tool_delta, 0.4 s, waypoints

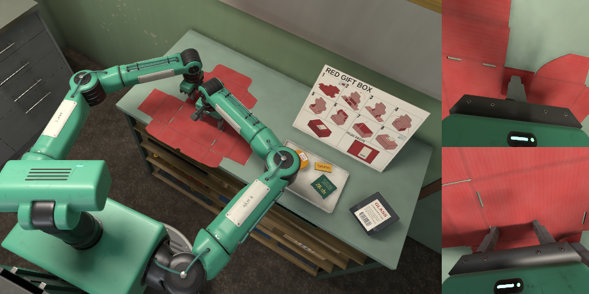R 10 1046 664, 0 100 0, -88 0 48, 76. L -68 1036 785, -1 100 0, 48 0 88, 0. Base. Camera 1060, 5 88 46, 100 -5 0

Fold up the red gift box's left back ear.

R500500512500501499501 L533494467500500500500 B500500500
